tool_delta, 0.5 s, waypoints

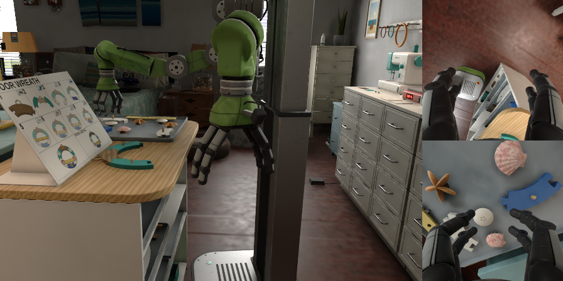R -441 281 1489, -1 100 0, -49 -1 -87, 60, tips 18 -38 147, 18 38 146, -18 38 147, -18 -38 146. L 47 237 648, 0 100 0, -91 0 -42, 126, tips 18 74 147, 18 -74 147, -18 -74 147, -18 74 147. Base. Camera 359, 0 26 96, 100 -1 0

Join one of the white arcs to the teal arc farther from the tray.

R500501500500500500501t500500500i500501500m500500500r500500500 L500501501500500500500 B482447500
